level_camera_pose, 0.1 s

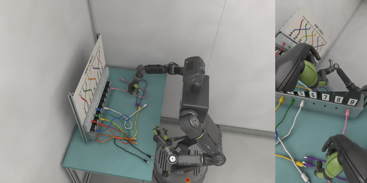R -47 1659 1348, 24 80 -55, -89 41 22, 16, tips 17 25 107, 17 69 108, 7 43 74, -10 40 66, -22 39 60. L 132 1497 938, 10 -9 99, 87 49 -5, 17, tips 17 -25 106, 17 -69 108, 6 -44 75, -10 -40 66, -21 -39 59. Base. Camera 1746, -1 77 64, 100 2 0
R488915587524580445411541522016t500500500i500500500m500500500r500500500l500500500 L533874484510491599587549495017t500500500i500500500m500500500r500500500l500500500 B500500500

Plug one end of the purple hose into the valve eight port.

R490921585527581448409539513017 Ll500500499
